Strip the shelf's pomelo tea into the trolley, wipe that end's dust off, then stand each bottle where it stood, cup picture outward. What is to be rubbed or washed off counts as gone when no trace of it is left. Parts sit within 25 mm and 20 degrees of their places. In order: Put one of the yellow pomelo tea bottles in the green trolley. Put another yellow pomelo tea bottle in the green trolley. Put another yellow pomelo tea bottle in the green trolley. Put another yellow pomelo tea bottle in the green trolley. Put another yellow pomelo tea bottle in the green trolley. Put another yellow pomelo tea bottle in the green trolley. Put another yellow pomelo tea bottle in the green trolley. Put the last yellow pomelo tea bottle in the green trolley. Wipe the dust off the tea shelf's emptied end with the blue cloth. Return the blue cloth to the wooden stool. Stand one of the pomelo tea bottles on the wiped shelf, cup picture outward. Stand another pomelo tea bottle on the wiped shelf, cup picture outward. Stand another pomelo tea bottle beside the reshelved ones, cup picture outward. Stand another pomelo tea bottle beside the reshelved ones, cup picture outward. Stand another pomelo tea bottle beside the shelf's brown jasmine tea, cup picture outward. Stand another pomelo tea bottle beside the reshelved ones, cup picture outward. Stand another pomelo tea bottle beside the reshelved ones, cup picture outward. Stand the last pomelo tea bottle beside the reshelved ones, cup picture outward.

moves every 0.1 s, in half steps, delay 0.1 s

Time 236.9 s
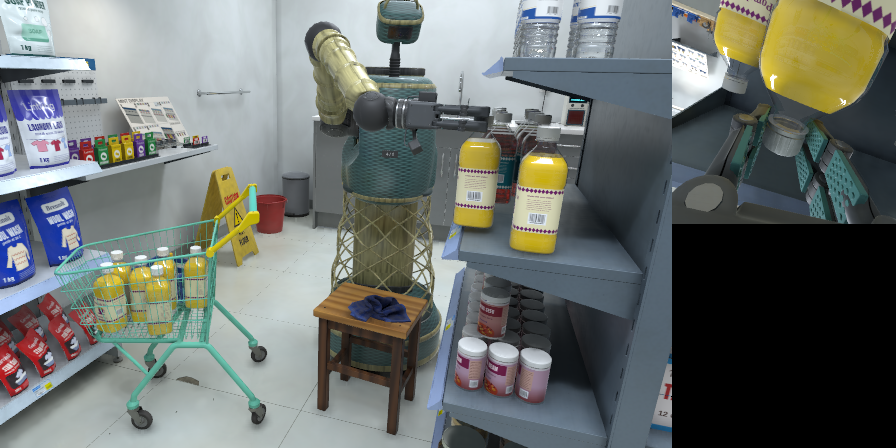C517 R579520502595502468532506595040e495478629

R585498473e563538482
R573496476500502498500e555534484
R561496482e544530487
R544498487e534526491
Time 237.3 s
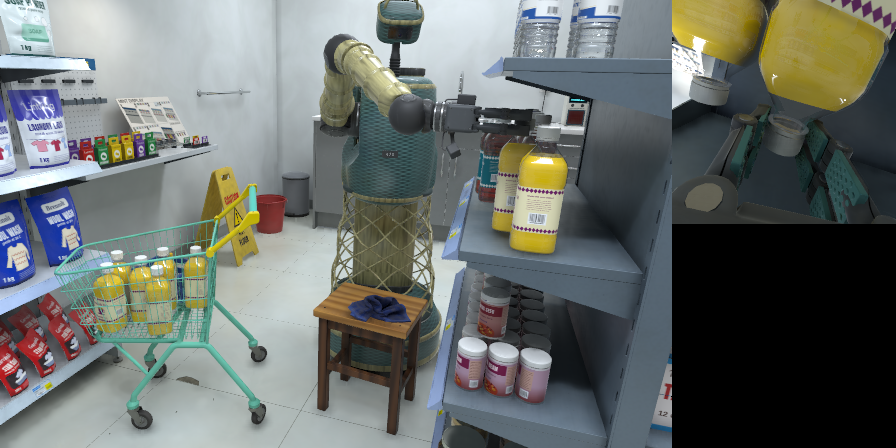C517 R596520496595502468532506594040e507486625

R530504491e524522493
R518506495e512516494
R506506498e506510496
R500502502e500504498
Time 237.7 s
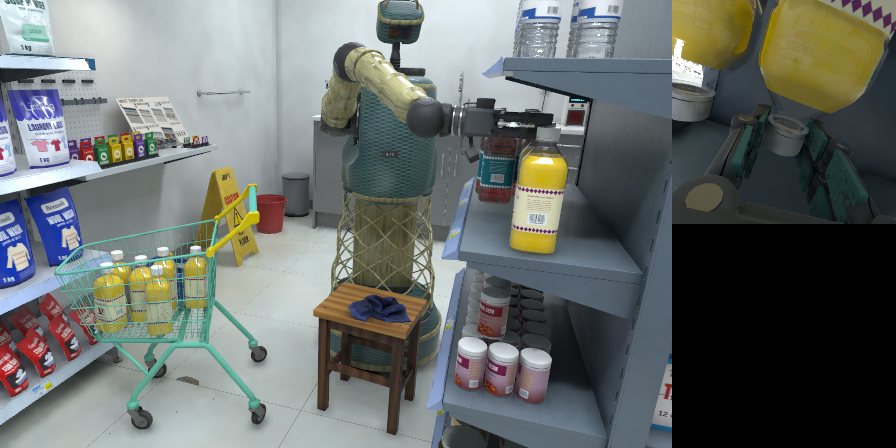C517 R603522494594502467533506594040e511489623

Re498502500
hold
hold
R500506502500500502515
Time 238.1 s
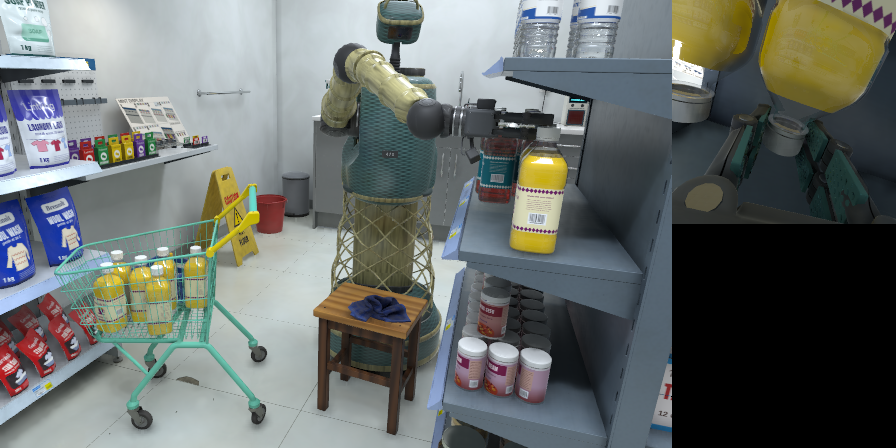C517 R603522494594502467533506594040e511490623

hold
hold
hold
hold
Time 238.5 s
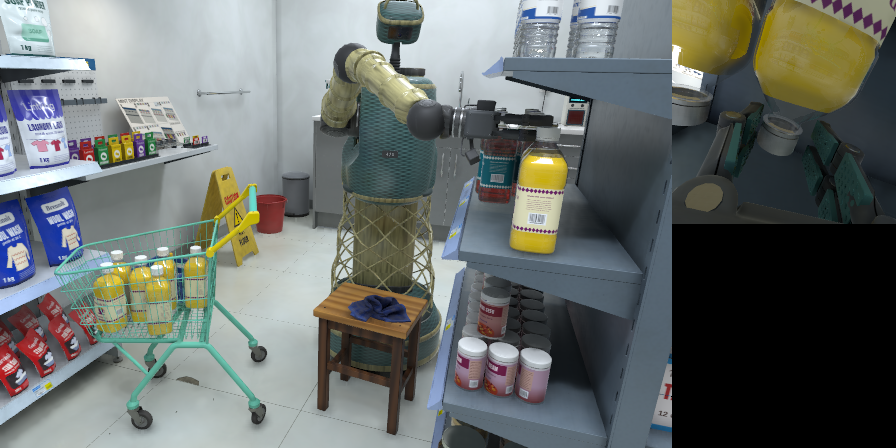C517 R603523494594502467533506594055e511490623

hold
R500498500
R490496504502500500500
R478496509504500500500
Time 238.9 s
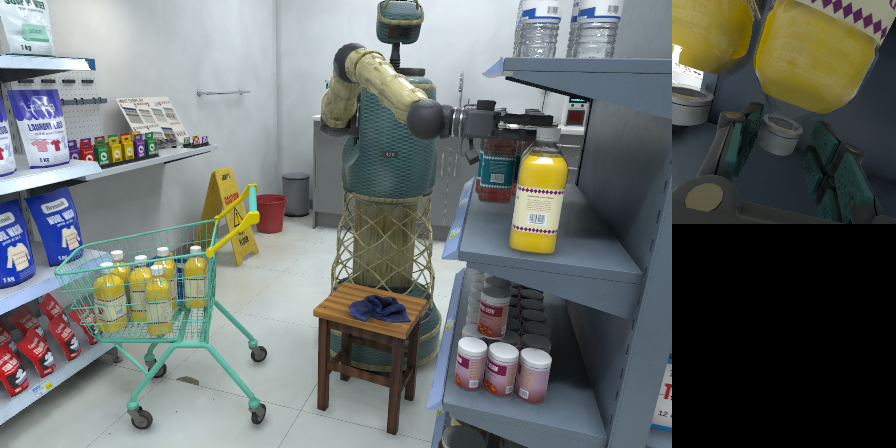C517 R603523494594502467533506594055e511489623

R453492516504500498500
R433490522504500498500e444462514
R413490529e429456520
R401492535504498500500e425454526
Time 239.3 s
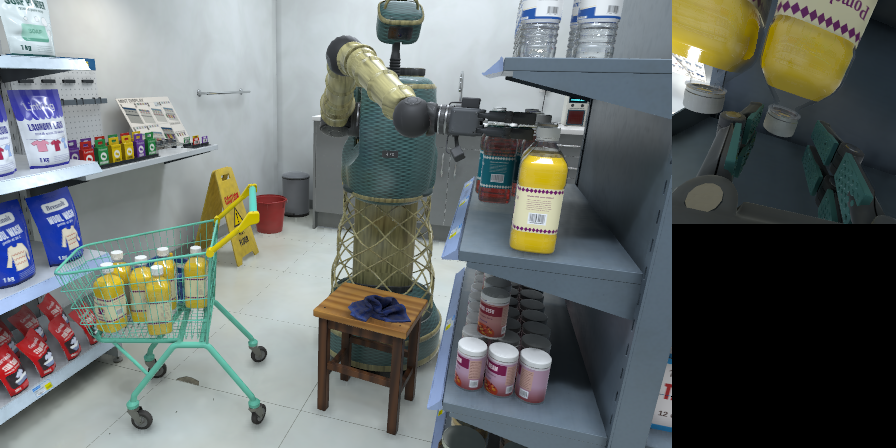C517 R593521497594502467533503594055e504483626

R397494537504498500500e425456528
R399496537504500500500e427458530
R401504541504502506500e435454536
R402510545506504514500
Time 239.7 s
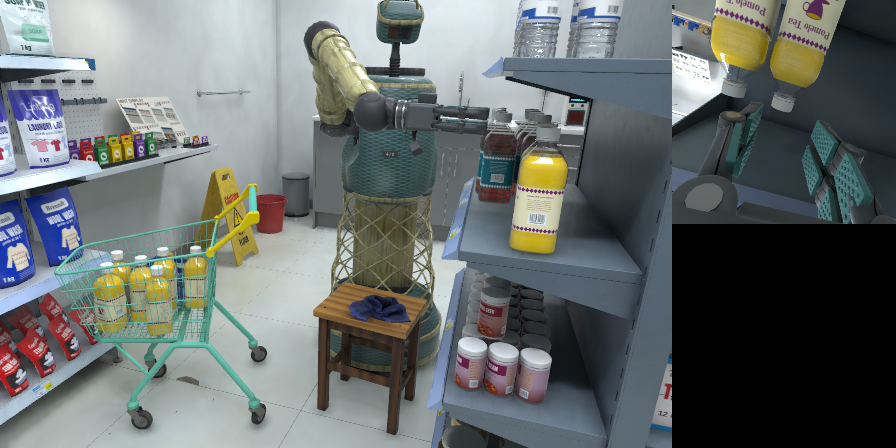C517 R571520505594503466534501594055e487473632

R412518549509508522500
R422524553513510530500
R428528554515512533500
R428530554515514533500e512428560
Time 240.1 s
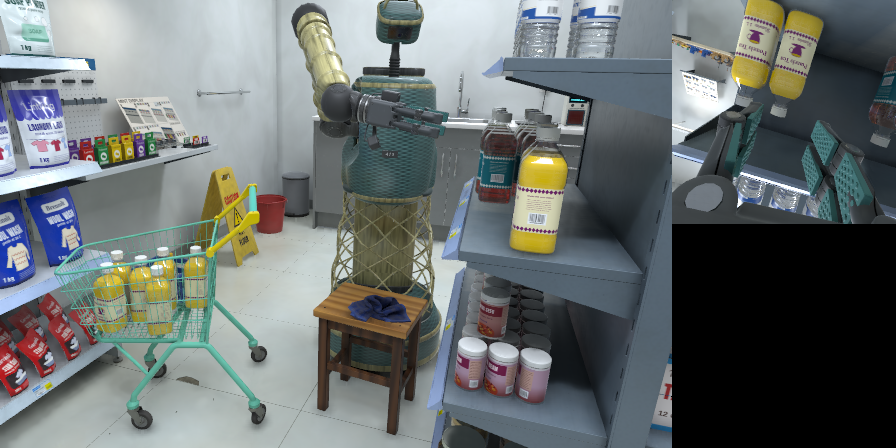C517 R550525517589522461540500591055e479455647

R426532554517514535500e522434559
R426530554517514535500
R428530554519514533500
R428532556519514533500
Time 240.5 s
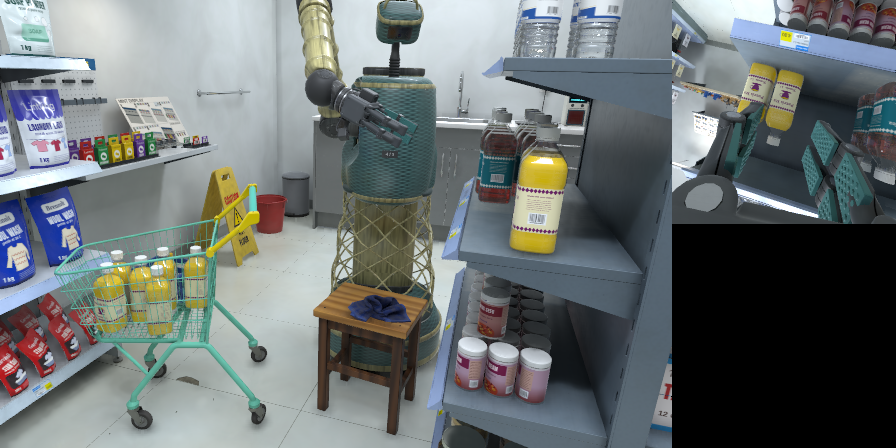C517 R533532529577546455550500587055e485441659

R424534558521516533500
R424534560521516531500e565462540
R424534560521516529500e565470534
R422536561523516529500e573478528
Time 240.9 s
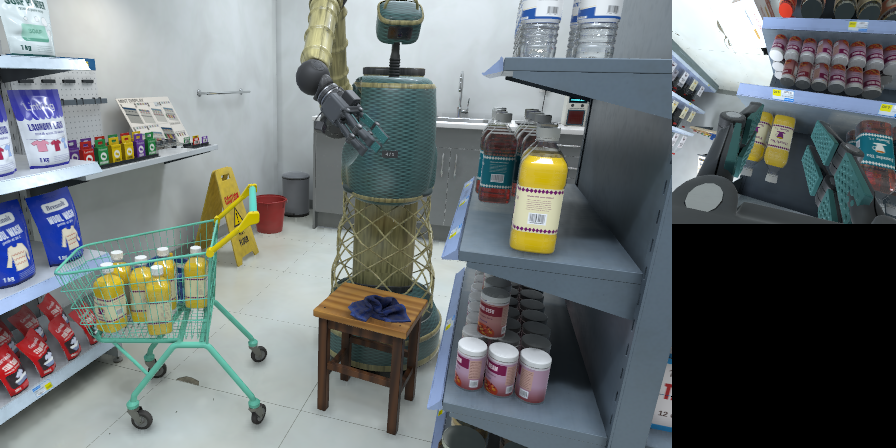C517 R519538540561565455559500581055e494435666

R422538563523518529500e577486523
R424536566523518529500e580492517
R422536567525518527500e578498511
R420538569525518525500e574506504
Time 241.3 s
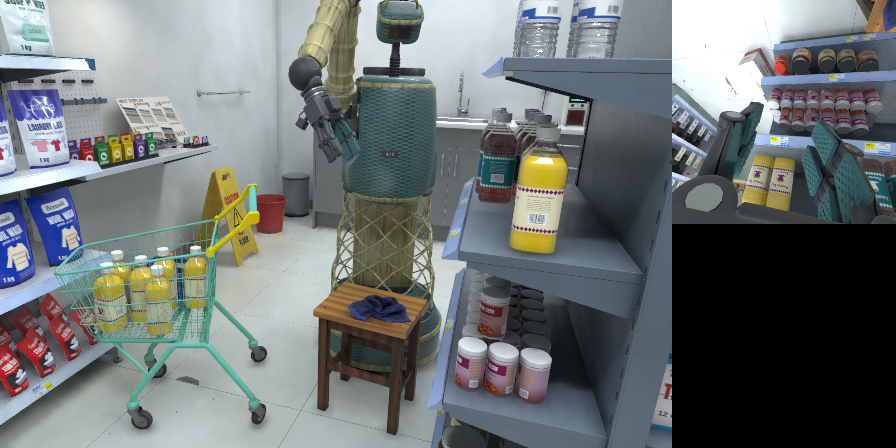C517 R500547556539584462570500572055e512431672

R422538571525520523500e568510500
R424536574525520521500e542506501
R424536574523520519500e522502501
R424536576521520517500e520506497
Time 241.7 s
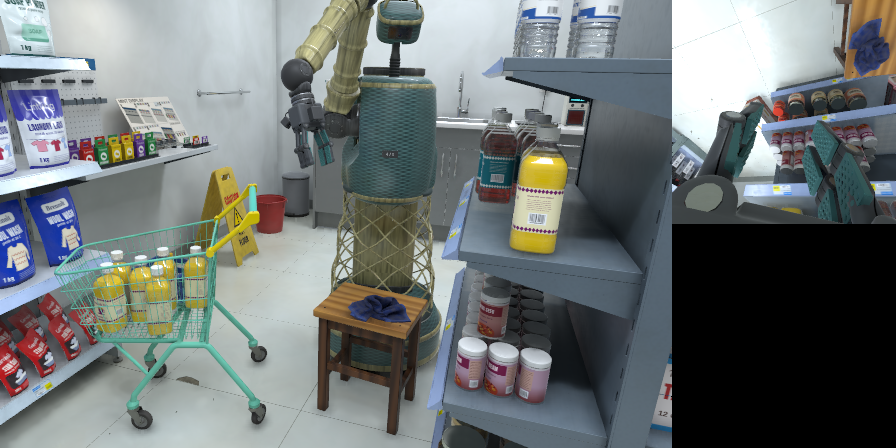C517 R485554570523593472578499562055e519431673

R427536578521520517500e506502498
R431536578522520515500e504504494
R429536578520520513500e513512484
R427538576520520511500e515518478
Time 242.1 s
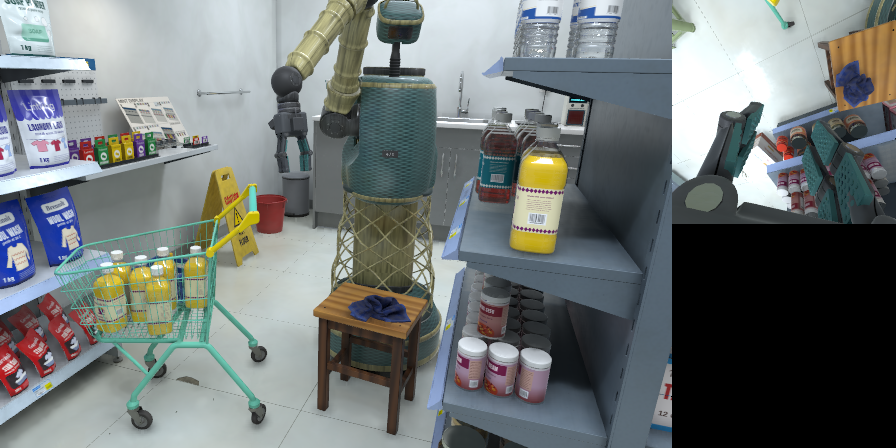C517 R469562587510598484587500550055e520431673

R428540574518520509500e503518474
R426540574516518509500e493518472
R424540572514518506500e483518471
R424544570512518506500e483526463
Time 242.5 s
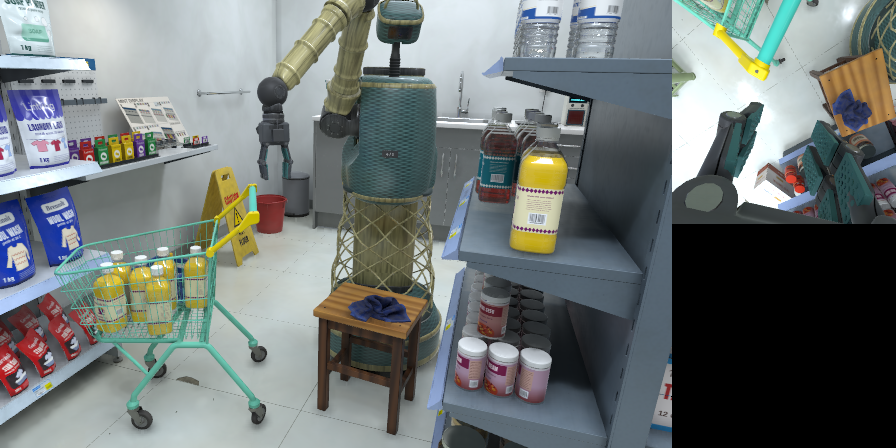C517 R451571605502600497594499535055e517435667

R424544566510516504500e479528459
R424544566510516504500e463526461
R422544563508516504500e449522466
R420546561508514504500e439522470
